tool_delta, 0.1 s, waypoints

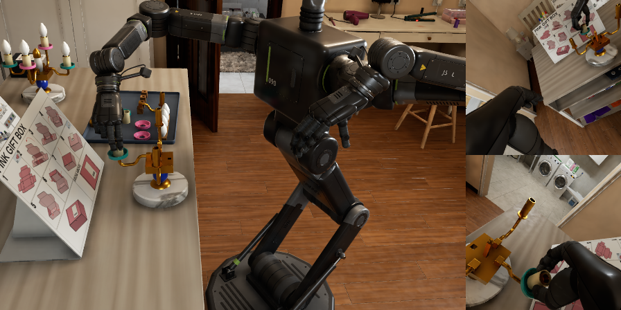R -282 625 1050, 3 100 -1, 14 -2 -99, 21, tips 15 28 124, 23 64 124, 7 65 125, -10 43 56, -22 42 51. L 212 468 817, -1 100 0, 97 1 23, 96, tips 15 12 123, 21 -106 124, 4 -106 125, -13 -107 122, -28 -104 102. Base. Camera 1652, 3 52 85, 100 -5 0

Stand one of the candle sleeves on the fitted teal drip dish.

R499500500500500500485t500501500i500500501m500499500r500500500l501499501 L500500500500500500500 B500499500
